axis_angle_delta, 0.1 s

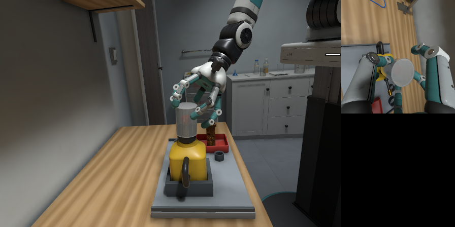R 663 170 249, 66 19 -73, 27 -96 0, 60, tips 0 -31 146, 56 -18 147, 24 34 145, -24 34 145, -56 -18 146. Camera 803 677 415, -17 -94 -30, -97 21 -9

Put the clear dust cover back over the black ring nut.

position: 0.0 0.1 -0.6; gripper: 4.5; thumb: 0.0 0.7 -0.3; index: 0.0 0.0 0.0; middle: -0.4 -0.5 -0.1; ring: 0.4 -0.6 -0.2; little: 0.0 0.0 0.0
